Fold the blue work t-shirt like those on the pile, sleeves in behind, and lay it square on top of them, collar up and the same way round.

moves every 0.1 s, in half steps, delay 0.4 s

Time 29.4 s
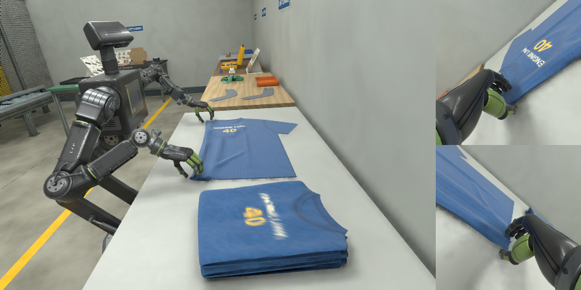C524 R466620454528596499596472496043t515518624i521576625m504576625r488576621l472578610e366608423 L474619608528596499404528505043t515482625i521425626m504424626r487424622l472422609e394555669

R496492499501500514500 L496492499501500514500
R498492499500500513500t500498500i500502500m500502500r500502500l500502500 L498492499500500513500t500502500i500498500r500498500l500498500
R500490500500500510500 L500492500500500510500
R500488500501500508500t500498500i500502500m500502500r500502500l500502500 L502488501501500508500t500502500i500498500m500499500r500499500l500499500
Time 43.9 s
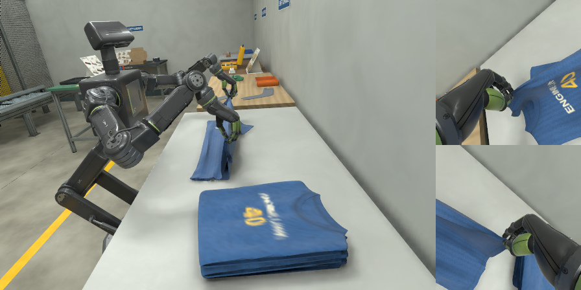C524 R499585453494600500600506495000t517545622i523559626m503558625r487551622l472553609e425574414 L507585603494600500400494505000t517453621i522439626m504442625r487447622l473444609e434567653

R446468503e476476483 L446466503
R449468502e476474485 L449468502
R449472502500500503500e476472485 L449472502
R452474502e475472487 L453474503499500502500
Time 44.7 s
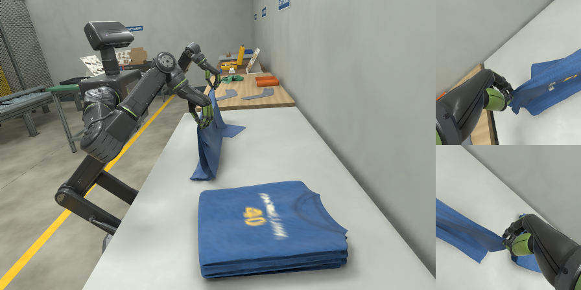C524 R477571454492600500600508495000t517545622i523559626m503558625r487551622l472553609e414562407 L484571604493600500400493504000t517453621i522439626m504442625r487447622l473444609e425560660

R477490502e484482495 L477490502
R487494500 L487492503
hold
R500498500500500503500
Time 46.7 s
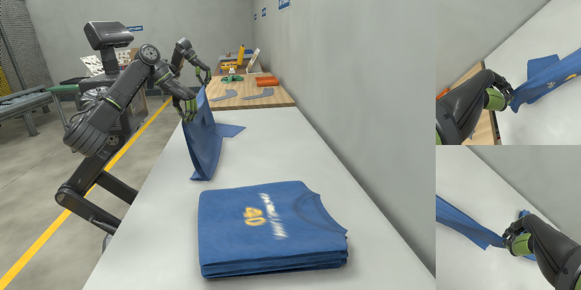C524 R467567455491600500599509495000t517545622i523559626m503558625r487551622l472553609e409558404 L474566605491600500400491505000t517453621i522439626m504442625r487447622l473444609e422558661

R523498498500500503500e516494505 L523500498500500503500e514494493
R523498498500500503500e516492505 L524500499500500503500e509492495
R524500499500500503500e518494507 L524500499500500503500e515496491
R524502499500500503500 L524500499500500503500e519498490
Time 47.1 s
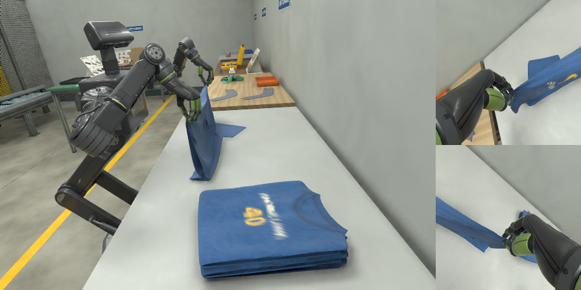C524 R472567455489599501599511495000t517545622i523559626m503558625r487551622l472553609e413559406 L479567605489599500401489505000t517453621i522439626m504442625r487447622l473444609e426558659

R524502499500500503500 L524500499500500503500
R524502499499500504500 L524502499500500503500
R524502499 L524504499500500503500
R524508499500500503500e509488505 L523508501500500503500
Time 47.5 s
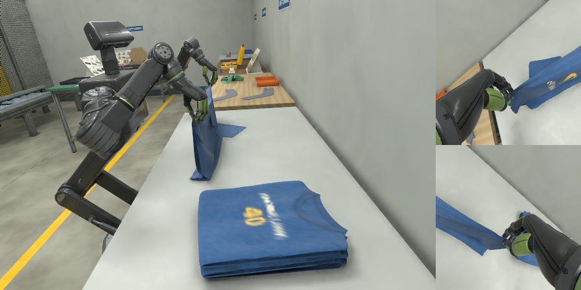C524 R477567454486599501599514495000t517545622i523559626m503558625r487551622l472553609e417558408 L484567604486599501401486505000t517453621i522439626m504442625r487447622l473444609e429557657

R524512499500500503500e507486504 L524512499500500503500
R523516498500500503500e511494506 L524518499500500503500
R523524498499500504500e511504506 L521524499501500506500
R524524499500500503500e512508507 L524524499
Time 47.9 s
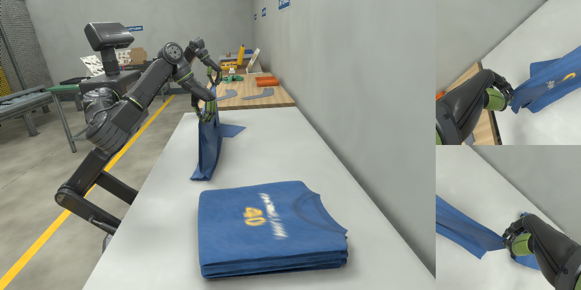C524 R483569454483599501599517495000t517545622i523559626m503558625r487551622l472553609e421557410 L490568604483599501402483505000t517453621i522439626m504442625r487447622l473444609e433557655

R523528501502500504500 L524528499500500503500
R523530498501500506500 L521530499501500506500
R523528498499500504500 L524526499
R524526499499500504500 L524528499500500503500
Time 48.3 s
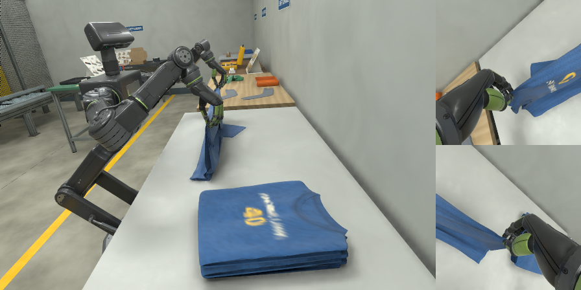C524 R489573454480598501598520495000t517545622i523559626m503558625r487551622l472553609e424557411 L495573604480598501402480505000t517453621i522439626m504442625r487447622l473444609e436558653

R526524500500500503500 L524526499499500504500
R526524500500500503500 L524524499501500506500
R524526499499500504500 L524524499
R525526497499500504500 L525526497500500503500
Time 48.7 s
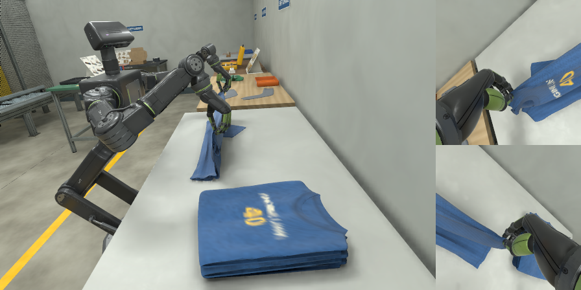C524 R494580454476597501597524495000t517545622i523559626m503558625r487551622l472553609e427560413 L501579604477597501403477505000t517453621i522439626m504442625r487447622l473444609e438561651

R524526499500500503500 L526526500499500504500
R524524499500500503500 L526526500499500504500
R524524499502500504500 L524526499502500504500
R525526497502500504500 L524526499502500504500
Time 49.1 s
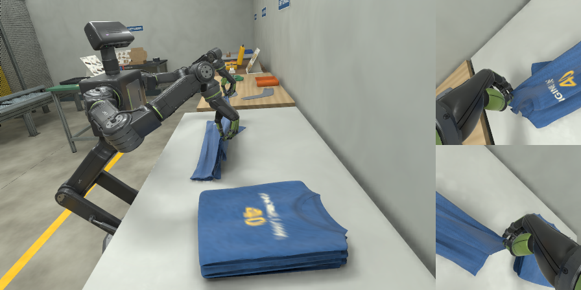C524 R500586453473596501596527495000t517545622i523559626m503558625r487551622l472553609e431562416 L507585603473596501404473505000t517453621i522439626m504442625r487447622l473444609e442563647

R525526497499500504500m501490496 L524524499
R524526499 L524524499500500503500
R523524501499500502500 L524526499
R523524498t502527486 L523526498
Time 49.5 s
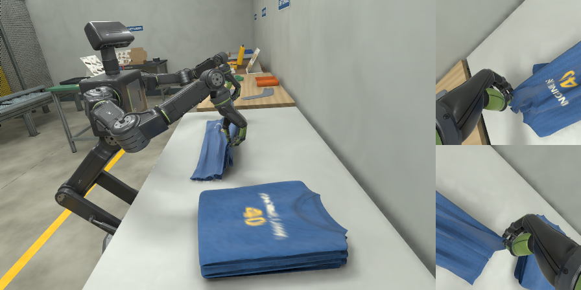C524 R506592453470595502595530496000t517545622i523559626m503557625r487551622l472553609e434563419 L513592603469595502405469505000t517453621i522439626m504442625r487447622l473444609e445565644

R521524499502500501500 L521524499500498500500
R521524499502500501500 L521524499500500503500
R523524501 L521524499
R523524498499500502500 L521524499l500501500
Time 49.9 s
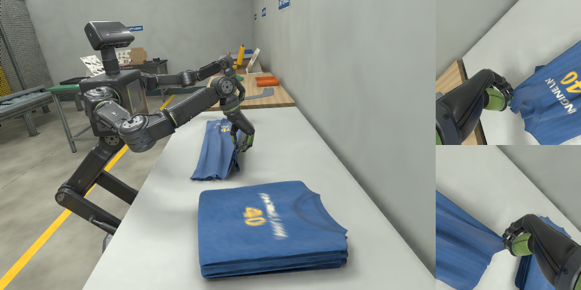C524 R511598453467594501594533495000t517544622i523559626m503557625r487551622l472553609e438565422 L518598603467594502406467505000t517453621i522439626m504442625r487447622l473444609e448567640

R521524499 L521524499500498500500
R520522498 L520522498
R518522500500500500500 L518522500500500500500
R518520500 L518522500
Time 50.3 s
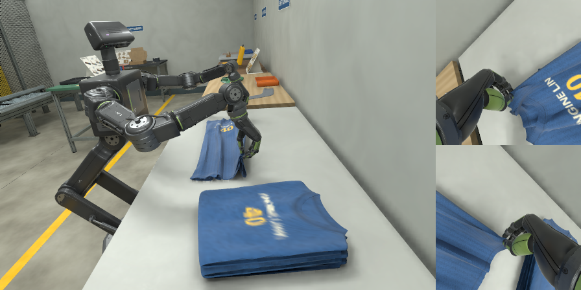C524 R517604453466594502594534496000t517545623i523559626m503557625r487551622l472553609e441567426 L524603602466594502406466505000t517453621i522439626m504442625r487447622l473444609e451568636

R520520501 L518520500
R518520500 L518518500
R516520500 L517518501
R517518498 L517518498
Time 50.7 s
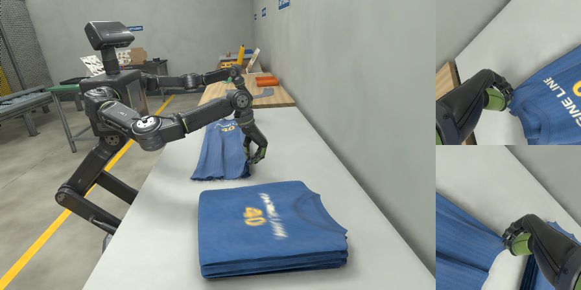C524 R521609452465594501593535496000t517545623i523559626m503557625r487551622l472553609e444568430 L528609602465594501406465504000t517453621i522439626m504442625r487447622l473445609e454569632

R516516500500500497500 L514516499
R514514499 L514514499500500497500
R514512499 L516512500
R516510500500500497500 L516512500500500497500
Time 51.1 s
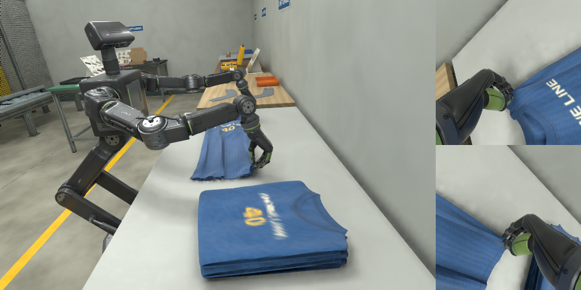C524 R526614452465594501594535496000t517545623i523559626m503557625r487551622l472553609e447569434 L533614602465594501406465504000t517453621i522439626m504442625r487447622l473445609e456570628

R516508500 L514510499501500496500
R513508500500500497500 L513508500
R510506500 L511506499
R506502499
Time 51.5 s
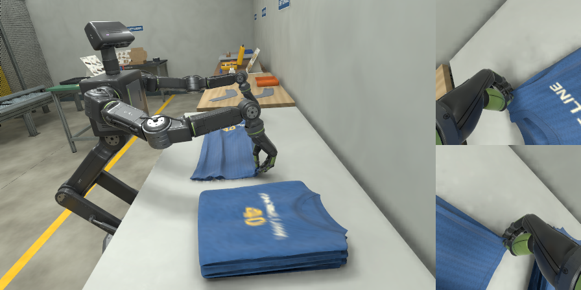C524 R530618452466594501594534496000t517545623i523559626m503557625r487551622l472553609e449569437 L537617602466594501406466504000t517453621i522439626m504442625r487447622l473445609e458571624

L500498500
hold
hold
R497498500
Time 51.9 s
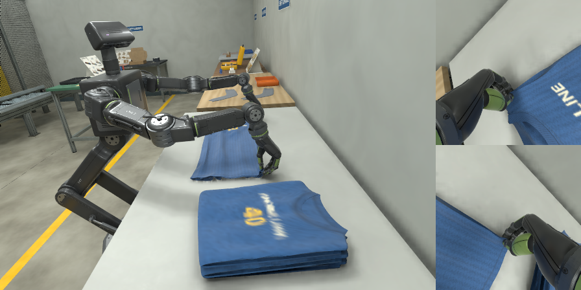C524 R533620452467594501594533496000t517545623i523559626m503557625r487551622l472553609e451569439 L540620602467594502406467504000t517453621i522439626m504442625r487447622l473445609e459571622

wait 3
R497498500500500497500 L497496500500500497500
R497496500501500496500t502522489i497482493m501492496r500501499l500501500 L497496500498500496500t501482491i498517494m500507497r500499500l500499500
R497496500501500496500t500507496i497490496m501497498r500505500l500505501 L499498502499500494500t499496498i499510497m500503499r500496500l500496500
R500496500499500494500t499492501i498500499m501503500r500510500l500507500 L500498500t498512502i499500499m500497500r500492500l499492500
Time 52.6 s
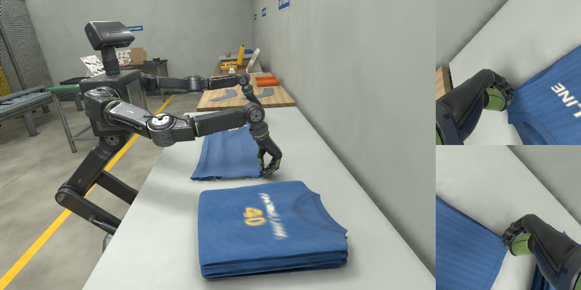C524 R533620452467595501594533496000t517545623i523559626m503557625r487551622l472553609e451569439 L540620602467595502406467504000t517453621i522439626m504442625r487447622l473445609e459571622

R500498500499500494500t499487502i499503499m500505500r500510500l501508500 L500498500501500496500t498515503i500498499m500496500r500492500l500492500
R500498500499500494500t499487502m500505500l500507500 L500496500499500494500t498516502i500495500m500494500r500494500l500493500
R500496500499500494500t499489501i500506500m500506500r500506500l500508500 L500496500499500494500i500494500m500495500r500495500l500494500
R500494500501500493500i500505500l500506500 L500496500499500492500t500506500i500495500m500495500r500494500l500494500
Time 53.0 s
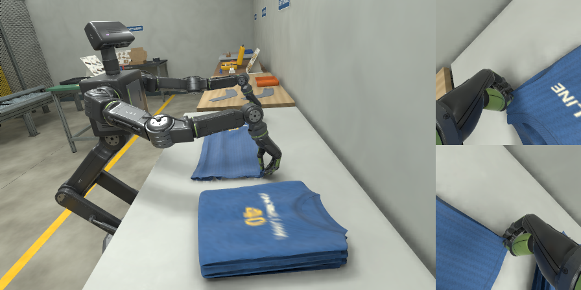C524 R533620452471596501596529496002t516542623i521559626m504558625r487556622l472557609e449570438 L540619602470596501405470504001t516457622i521441625m504441625r487442622l472441609e458572623

R502496501501500493500t500496500i500505500m500505500r500505500l500506500 L500496500499500492500t501503500i500496500m500496500l500495500
R502496501499500492500t500496500i500505500m500505500r500505500l500505500 L502496501499500492500t501505500i500495500m500495500r500494500l500494500
R503496500499500492500t500496500i500505500m500505500r500505500l500505500 L503498500499500492500
R503498500499500492500t500495500i500505500m500504500r500505500l500505500 L503498500499500492500t500506500i500494500m500495500r500495500l500495500
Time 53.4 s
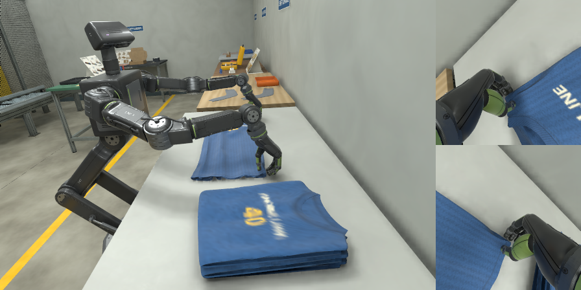C524 R534620452475597501597525496022t515528625i521565625m504565625r487565622l472567609e448571436 L541619602475597501403475505023t514472624i521434625m504435625r487434622l472432610e457573625

R503496500499500492500t500495500i500504500m500504500r500504500l500504500 L503496500499500492500
R503496500499500492500t500495500i500504500m500504500r500504500l500504500 L503494500501500493500t500504500i500496500m500496500r500496500l500496500
R503494500499500492500m500503500 L503494500499500492500
R503494500499500492500t500496500i500504500m500504500r500504500l500504500 L503494500499500492500t500503500i500497500m500496500r500497500l500497500
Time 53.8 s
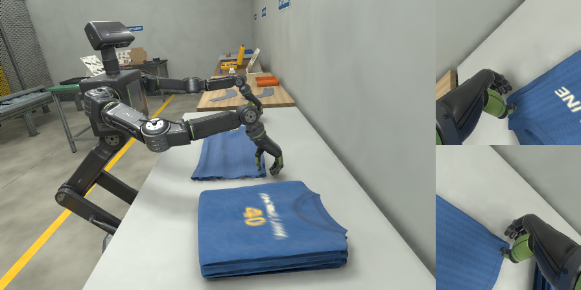C524 R535619452481598501598519495033t515523624i521571625m504571625r487571622l472574609e447572434 L542619601481598501402481505034t515477624i521429625m504429625r487428622l472426610e455574627

R503492500500500490500 L502494501499500492500
R502492501500500490500t500497500i500503500m500503500r500503500l500503500 L503492500500500490500t500504500i500497500m500497500r500497500l500497500
R500492500500500490500 L500492500500500490500
R500490500499500492500t501497500i500503500m500503500r500503500l500503500 L498488499499500492500t500504500i500497500m500497500r500496500l500497500
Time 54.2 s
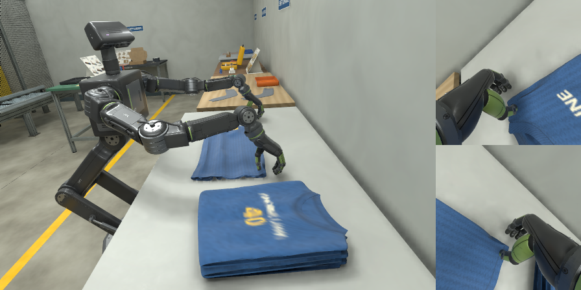C524 R537619451487599500599513495043t515518624i521576625m504576625r487576622l472578609e445572432 L544618601487599500401487505042t515481624i521424625m504425625r487424622l472422610e454575629

R497484500499500492500 L497484500499500492500
R496480502501500493500t500496500i500503500m500503500r500504500l501503500 L496482502499500492500t500503500i500497500m500497500r500497500l500497500
R493476499499500494500 L494478501499500494500
R493472499499500494500t500496500i500504500m500503500r500503500l500503500 L493472499499500494500t500503500i500496500m500496500r500497500l501497500
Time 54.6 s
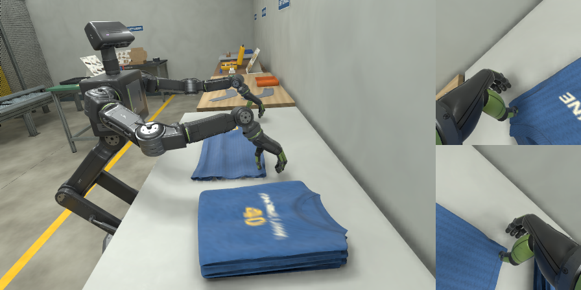C524 R538617451494600500600506495049t515515624i521579625m504579625r487579622l472581609e443573430 L545617601494600500400494505049t515485624i521421625m504421625r487421622l472418610e452576631

R492468501499500494500i500503500 L492468501499500494500m500497500
R490466500499500494500t500497500i500504500m500504500r500503500l500501500 L490466502499500494500t500504500i500496500m500496500r500496500l500497500
R489466501499500494500i500502500l500502500 L489466501499500494500
R489470501499500494500t500498500i500502500m500503500r500503500l500503500 L489470501499500494500t500503500m500498500l500498499
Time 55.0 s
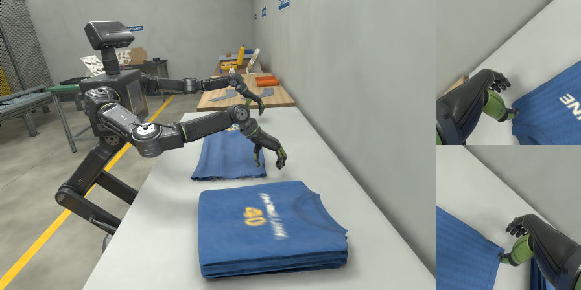C524 R537613452499600500600501495056t515511624i521582625m504582625r487583622l473585609e441572427 L544612601499600500400499505056t515489624i521418625m504418625r487417622l472415610e451575634

R489472501501500496500 L488472498
R486474501501500496500t500498500i500502500m500502500r500502500l500501500 L487472500500500497500t500502500i500498500m500498500r501498500l500498499
R484474500 L486474501501500496500
R483474502500500497500t500498500i500502500r501502500l500501499 L483476502501500496500t500502500i500498500m500498500r500498500l499495499
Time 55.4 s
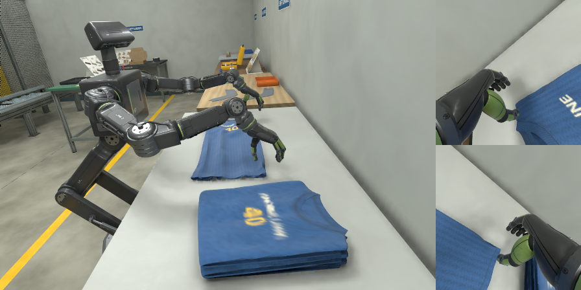C524 R535606452504600499600496495063t515508625i521586625m504586625r487586622l472589609e439570425 L542606602504600500400504505063t515492624i521414625m504414625r487414622l472412610e449574637

R482474503501500496500 L480476499498500496500
R479476501499500494500t500498500i500502500m500502500l500502499 L479474501498500496500t500502500i500498500m500499500r500498500l500496499
R477476499r500501500 L477476502500500497500r500499500
R476476501500500497500t500498500r500501500l500505498 L477476502500500497500m500498500r500498500l500499499
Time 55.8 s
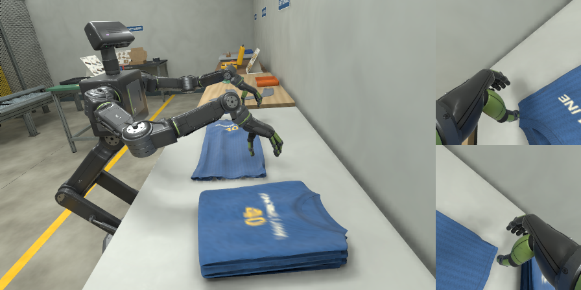C524 R533601452506600500600494495067t515506625i521588625m504588625r487588622l472589609e437569422 L540601602506600500400506505067t515494624i521412625m504412625r488412622l473412610e447573640

R475476503501500496500 L476476501500500497500r500499500
R473476501501500496500t500498500i500502500m500502500r500502500l499505498 L473476501501500496500t500502500i500498500m500498500r500498500l500497499
R472476500500500497500 L470478502499500494500
R470478502500500497500t500498500r500502500l499505498 L469478500m500498500r500498500
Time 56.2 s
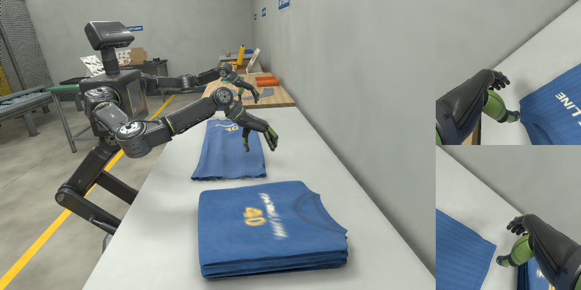C524 R528596452509600499599491495070t515504625i521590625m504590625r488590622l473588610e433568419 L535596602509600499401509505070t515496624i521410625m504411625r488410622l473410609e444572643

R469478503500500497500 L467478502500500497500
R470480502500500497500 L470480502500500497500l500499500
R482486500 L482488500
hold
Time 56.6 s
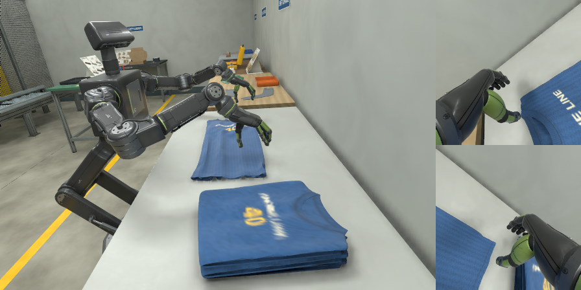C524 R523591452512599499599488495074t515502625i521591625m504591625r488592622l473589609e429566415 L530591602513599499401513504074t515497624i521409625m504409625r487408622l473407608e440571647

R499498502
hold
hold
hold
